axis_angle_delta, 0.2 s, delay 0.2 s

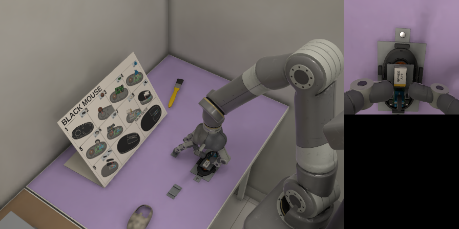R 427 -5 52, 2 1 -100, 98 18 2, 18, tips 0 -22 157, 30 111 168, 0 19 160, -30 109 169. Base. Camera -78 694 1220, 47 -48 -74, -72 -70 0

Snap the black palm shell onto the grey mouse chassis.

position: 0.0 0.0 1.9; rotation: 0.05 1.00 0.03 0.2; gripper: 1.9; thumb: 0.0 0.0 0.0; index: 0.0 1.3 -1.0; middle: 0.0 0.0 0.0; ring: 0.0 1.5 -1.1
base: 0.0 0.0 0.0
